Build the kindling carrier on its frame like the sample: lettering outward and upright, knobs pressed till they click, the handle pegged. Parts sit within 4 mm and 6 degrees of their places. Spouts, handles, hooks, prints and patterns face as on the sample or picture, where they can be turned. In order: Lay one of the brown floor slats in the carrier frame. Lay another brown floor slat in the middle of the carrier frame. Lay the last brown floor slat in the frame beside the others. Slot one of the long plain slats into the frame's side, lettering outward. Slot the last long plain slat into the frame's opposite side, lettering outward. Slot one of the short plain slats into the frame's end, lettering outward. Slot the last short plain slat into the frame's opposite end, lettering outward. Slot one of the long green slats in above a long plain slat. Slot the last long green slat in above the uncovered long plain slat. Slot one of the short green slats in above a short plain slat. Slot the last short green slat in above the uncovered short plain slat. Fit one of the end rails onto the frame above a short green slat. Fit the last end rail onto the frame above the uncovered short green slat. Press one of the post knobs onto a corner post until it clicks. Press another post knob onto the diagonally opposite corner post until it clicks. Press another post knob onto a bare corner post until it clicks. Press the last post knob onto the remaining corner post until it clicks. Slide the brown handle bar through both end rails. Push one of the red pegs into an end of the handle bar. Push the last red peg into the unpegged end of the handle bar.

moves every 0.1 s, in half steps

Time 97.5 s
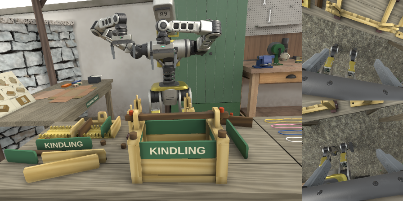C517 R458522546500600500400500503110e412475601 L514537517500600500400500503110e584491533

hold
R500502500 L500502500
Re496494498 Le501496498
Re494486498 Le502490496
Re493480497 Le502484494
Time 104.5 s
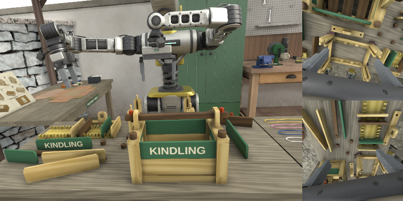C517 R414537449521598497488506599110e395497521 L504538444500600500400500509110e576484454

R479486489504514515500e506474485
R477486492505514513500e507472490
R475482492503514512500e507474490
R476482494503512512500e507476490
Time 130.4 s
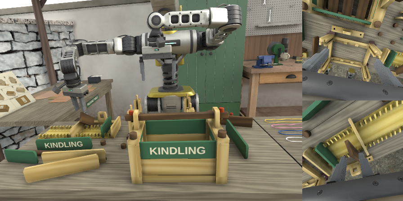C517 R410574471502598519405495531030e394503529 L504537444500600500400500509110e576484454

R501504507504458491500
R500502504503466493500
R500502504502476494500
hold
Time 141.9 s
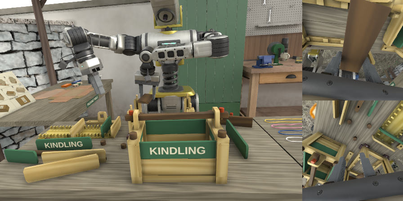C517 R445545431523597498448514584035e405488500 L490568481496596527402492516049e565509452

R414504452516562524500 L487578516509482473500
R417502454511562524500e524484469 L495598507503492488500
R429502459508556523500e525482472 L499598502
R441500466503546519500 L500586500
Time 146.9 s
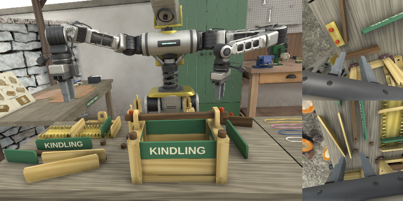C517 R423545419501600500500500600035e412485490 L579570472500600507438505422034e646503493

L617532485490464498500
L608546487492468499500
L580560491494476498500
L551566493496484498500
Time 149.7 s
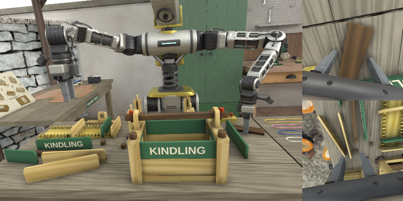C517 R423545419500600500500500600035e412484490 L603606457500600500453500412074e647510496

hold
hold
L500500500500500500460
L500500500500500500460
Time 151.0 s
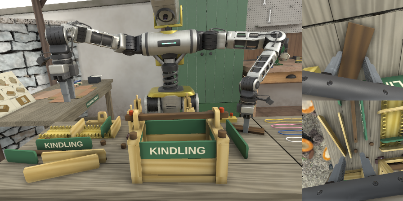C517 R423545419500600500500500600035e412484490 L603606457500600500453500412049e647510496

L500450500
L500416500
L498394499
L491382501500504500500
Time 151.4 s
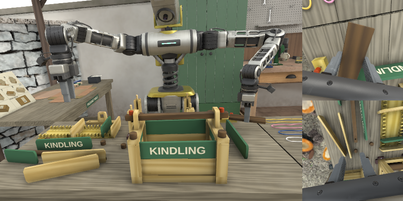C517 R423545419501600500500500600035e412484490 L603590457500600500453500412049e650507504

L476386505500510500500
L443410511500520500500
Re500500500 L411440514503530499500e480480439
L388462517503538499500e464476406
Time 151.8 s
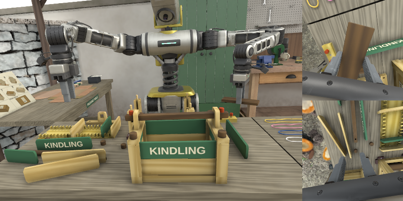C517 R423545419500600500500500600035e412485490 L591570459500600500441500419049e649503500

L378472520500542500500e446474392
L374476520499544502500
L374478520501544503500
L373478522502544501500
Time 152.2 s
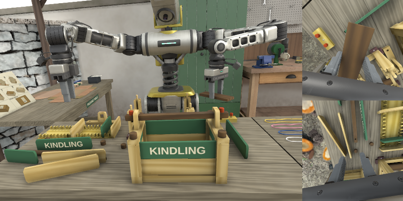C517 R423545419500600500500500600035e412484490 L565565463500600500418500442049e635498476

L374478520500544500500e387476402
L374478520499544502500e379476418
L374476520501544503500e370482433
L374476520502544501500e366484447
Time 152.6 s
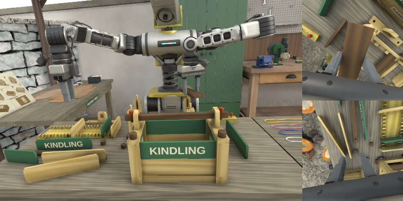C517 R423545419500600500500500600035e412485490 L538560467500600500404500472049e608494458

L376478521500542500500
L383486520499540502500
L397502517501536503500
L425540512501526503500
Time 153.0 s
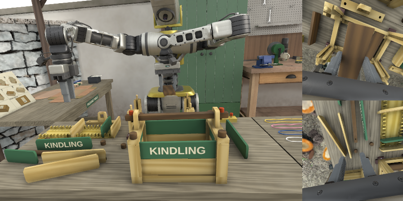C517 R423545419500600500500500600035e412484490 L513557472501600500400501501049e582493452

L452580506499516502500
L477608503499508502500
L494620499
L501610498
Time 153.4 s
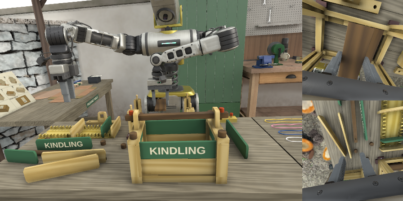C517 R423545419500600500500500600035e412484490 L506578473500600500400500509049e573505451

L503592499
L502566501
L500542500
L500520500
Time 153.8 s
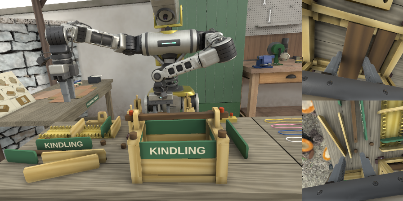C517 R423545419500600500500500600035e412484490 L506593473500600500400500509049e571514452

hold
hold
hold
L500516500
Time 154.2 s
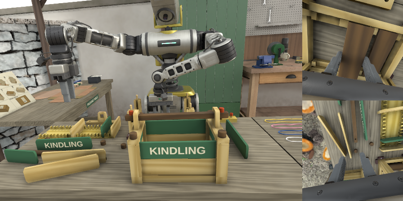C517 R423545419501600500500500600035e412484490 L506594473500600500400500509049e571514452

L500530500
L500532500
L500526500
L500522500
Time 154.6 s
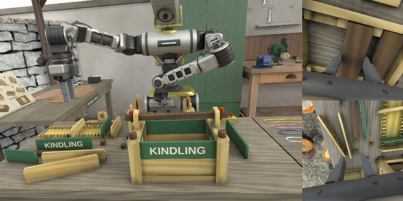C517 R423545419500600500500500600035e412484490 L506601473500600500400500509049e570518453

L500518500
L500512500
Le494496499
hold
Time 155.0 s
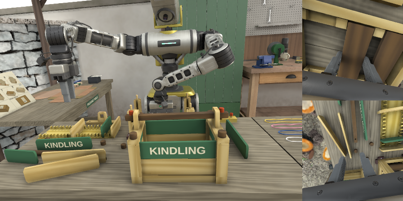C517 R423545419500600500500500600035e412485490 L506603473500600500400500509049e570519453

hold
L500498500500502500510
L500500500500500500509
L500500500
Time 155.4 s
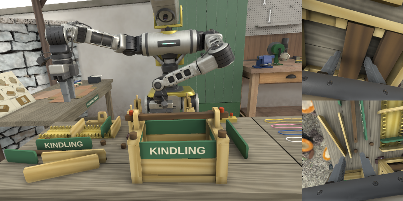C517 R423545419501600500500500600035e412485490 L506603473500600500400500509058e569518453

hold
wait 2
L503478499
L507454499
L531436494500502500500
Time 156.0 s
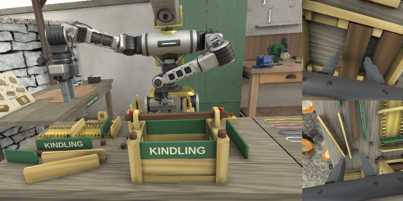C517 R423545419501600500500500600035e412485490 L507598473500600500400500509058e571516452

L562430487500504500476
L591438480
L607452478501502498500
L616464478501504498500
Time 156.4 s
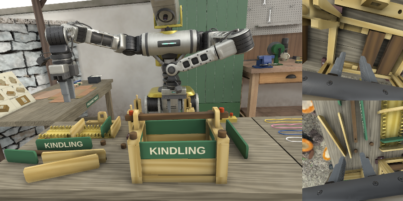C517 R423545419501600500500500600035e412485490 L525585469500600500401500511034e590505452

L619474477501504498500
L619484475501504498500
L617496476501504498500
L597512481500504500500e592492555
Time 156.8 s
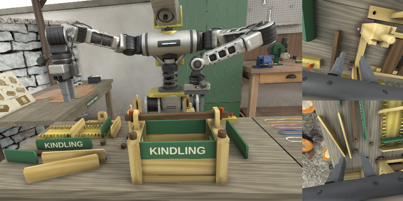C517 R423545419501600500500500600035e412485490 L550581464500600500401500514034e618500462

L574528486
L541534491
L517532496
L505520498
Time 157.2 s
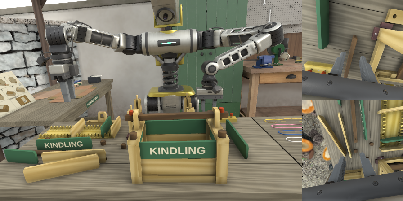C517 R423545419500600500500500600035e412484490 L560587462500600500401500515034e626502468

hold
hold
hold
L500512500
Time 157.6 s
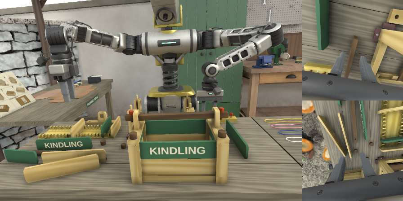C517 R423545419501600500500500600035e412484490 L561588462500600500401500515034e626502468

L500528500
L500540500
L500542500
L500534500
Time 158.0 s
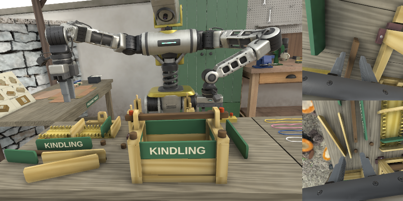C517 R423545419500600500500500600035e412484490 L561597462500600500401500515034e624507466

L500524500
L500514500
L500508500
hold
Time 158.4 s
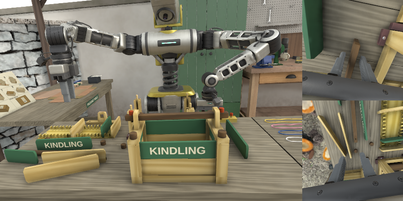C517 R423545419500600500500500600035e412484490 L561600462500600500401500515034e624509466

hold
L500500500500502500465
hold
hold
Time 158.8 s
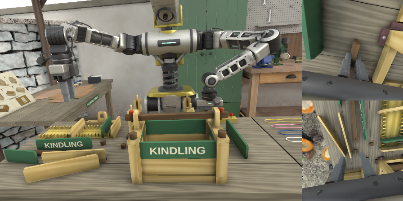C517 R423545419500600500500500600035e412484490 L561600462500600500401500516010e623509466

hold
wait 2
R516502509500490496540 L500476500
R533504519499480491500 L500450500
R554506532496466483500 L496420498
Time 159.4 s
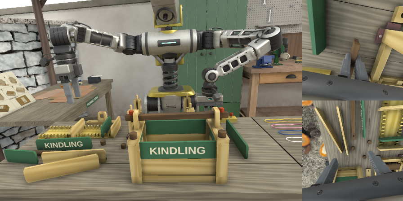C517 R428546421505600499490501600075e411484491 L561592462500600500401500516010e625506467

R571508541492456477500 L490396498501500503500e516440513
R584510549489450474500 L479382493501502507500
R589508551488446471500 L469382491502502510500
R592508550486446472500 L452388486502504516500
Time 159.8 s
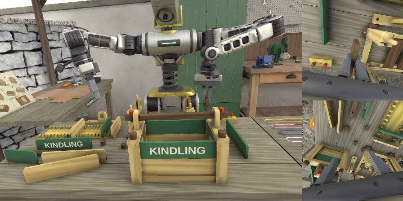C517 R446548432525597497455514588075e405488499 L555568460494600501402494517010e628494470

R592510550482446471500 L431398479501508524500
R590510549479448472500 L406420471501510533500
R589508551477448473500e486518522 L387444465502512540500e463494474
R590508549472450473500e490514519 L378472461501512544500
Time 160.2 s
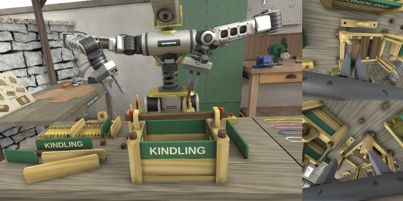C517 R466550443545589496430539560075e401493504 L534552453469595503408469524010e623490467

R590506549471452472500 L372490458498512545500
R587506550471454472500 L371504460497512547500
R582506548470458474500 L376510460497512547500
R571506541470466478500 L393514465496508540500
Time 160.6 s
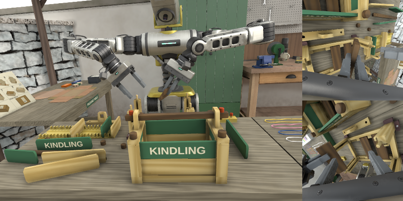C517 R484551453563577494426562525075e399498507 L508552445441580506425442532010e612499459

R558504531475472483500 L414518472497506533500
R543502523481480488500 L444522483497504523500e474534489
R528502516489488491500 L470524489497502512500e483522495
R513500510493494495500 L487516494498500506500
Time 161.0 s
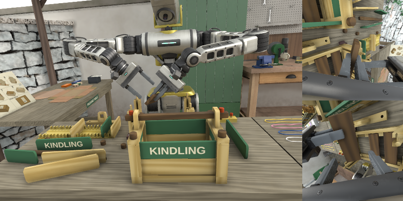C517 R492551457570571494430571507075e399501507 L497556442430571506435433536010e605507456

hold
hold
hold
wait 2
R514514497
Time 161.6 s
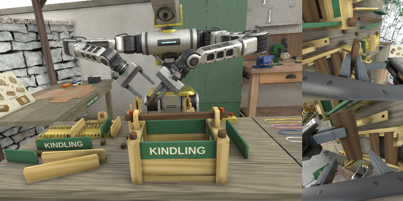C517 R492552458570571493430571506075e399500507 L497557442430571506435433536010e605508456

R528530497
R536538496
R536538496
R531532498
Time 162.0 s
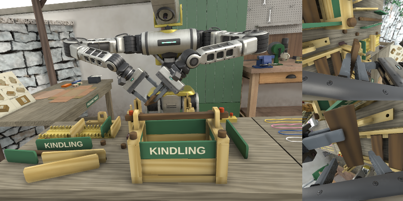C517 R499559457570571494430571506075e403502500 L497557442430571506435433536010e605508456

R522524499
R513514499
R507506499
R503502499
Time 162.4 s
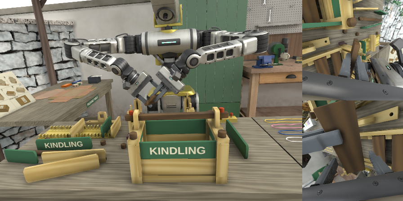C517 R503562457570571493430571506075e405503496 L497557442430571506435433536010e605508456

hold
R498500499499500502460
R498500499499500502460
R499500502500500500460
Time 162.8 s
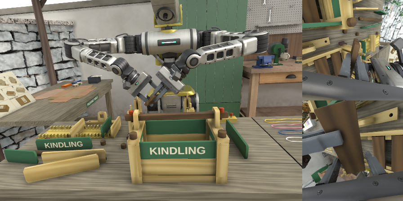C517 R503562456570571493429570506050e405503496 L497557442430571506435433536010e605508456

R499500502500500500460
R500500500500500500490
R500500500500500500490
R500500500500500500490
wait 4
L500500500500500500524
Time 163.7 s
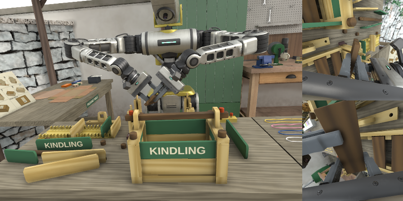C517 R503562456570571493429570506050e405503496 L497557442430571506435433536010e605508456

hold
hold
hold
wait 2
L516484498
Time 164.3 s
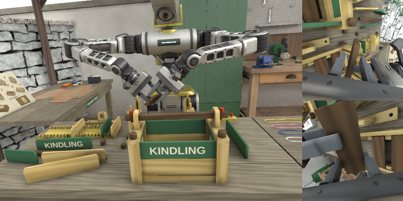C517 R503563456570571493429570506050e405503496 L497557442430571506435433536034e605508456

L534468497501500498500
L554458495502498496500
R503502503502500501500 L570462495502498490500
R512518512506498511500 L594474488503494477500
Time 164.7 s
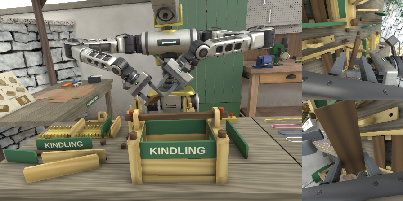C517 R503563457570571493429570506050e405503496 L508549441432573506432435534034e614504459

R527538524509496524500e541478444 L616490484506490466500
R544560539517494538500e575472410 L629498483507488459500
R556580552524492550500e614476386 L635498484505486459500e545460537
R560590558528492557500 L638496483505484459500e543462538
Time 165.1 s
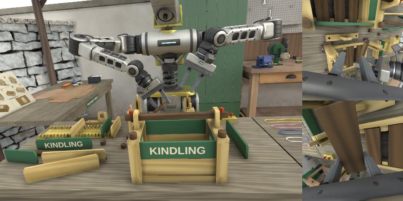C517 R511575465549587506413548510050e421499478 L534548437454589504415455526034e624496467

R559586560527492559500 L636494482503484458500e535468535
R554576556524492551500 L635496484503484458500e532478533
R548560546519494541500 L632496482501484457500e525482528
R533544534515496530500 L616494484500486463500e520486524
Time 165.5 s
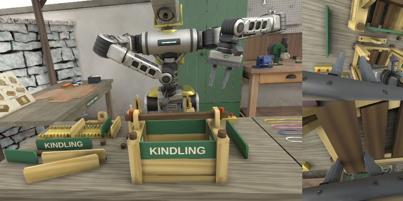C517 R523592476512596525401510510050e454503462 L563546434482598501403482514034e632491474

R521528522509496519500 L595496486500488470500e516490520
R511512511505498509500 L569498490499492478500
L544498493498494484500
R500500500 L523498497
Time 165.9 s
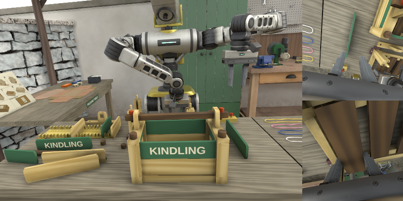C517 R526595479503596529400500509050e462506461 L578545432499600500400499508034e635489478

R500500500
hold
hold
R500516500
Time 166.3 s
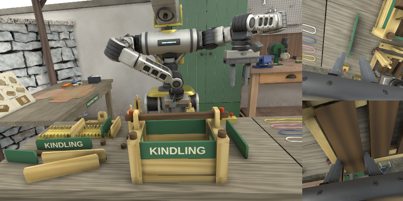C517 R526596479503596529400500509050e462506461 L580545432500600500400500507034e635489478

R499532497
R501534498
R500526500
R500522500
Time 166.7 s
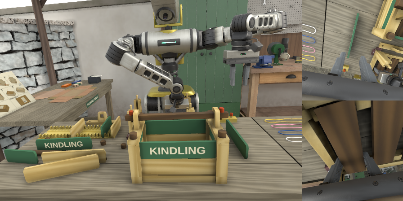C517 R526602479503596529400500509050e463510461 L579545432500600500400500507034e635489478

R500518500
R500512500
R500504500
hold
hold
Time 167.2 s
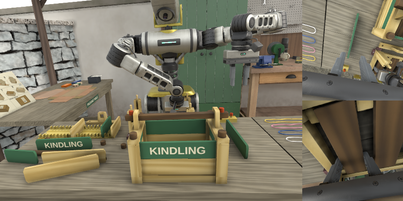C517 R526604479503595530400500509050e464512461 L579545432500600500400500507034e635489478

R500500500500500500500
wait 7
R500500500500500500510
R500500500500500500509
hold
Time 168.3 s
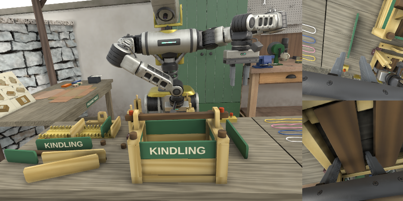C517 R526604479503595530400500509059e464512461 L579545432500600500400500507034e635489478

hold
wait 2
R500478500
R500452500
R497418497498502499500
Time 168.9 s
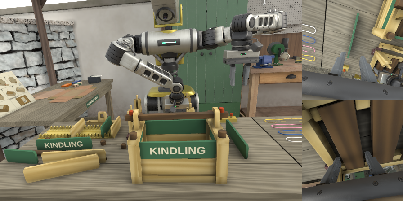C517 R526599479503596529400500509059e463509461 L579545432500600500400500507034e635489478

R492394494499504502500
R480382487498508504500
R466382479498512504500e452416516
R445392466498520506500e433424526
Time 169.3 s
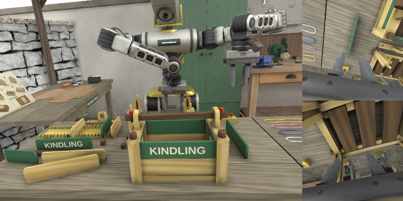C517 R521575476503596528401499515059e454492463 L579545432500600500400500507034e635490478

R426410453496528509474e425438533
R410440442495536511500
R398468434495540511500
R391490429493542512500
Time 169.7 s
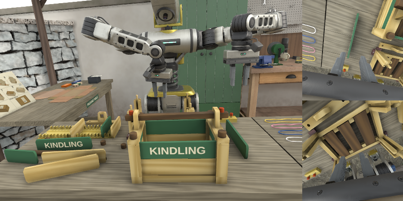C517 R503561464503597523408493539033e437483471 L579545432500600500400500507034e635489478

R389502429493544512500
R389506429492544509500e441496540
R391506429492542509500
R391506429492542509500
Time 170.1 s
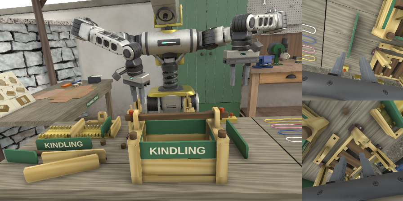C517 R479562449502599517426490567033e423482479 L579545432500600500400500507034e635489478

R389506429492544509500
R389506429492544508500
R391506429491544507500
R391506429491544507500
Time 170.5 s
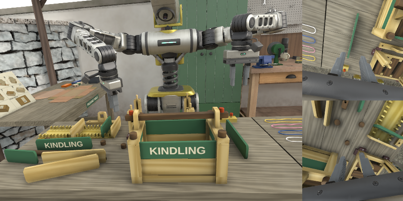C517 R455563433501599510453491588033e416486484 L579545432500600500400500507034e635489478

R392506428491544505500
R391510429489542504500
R395512431489542504500
R409516439492538503500
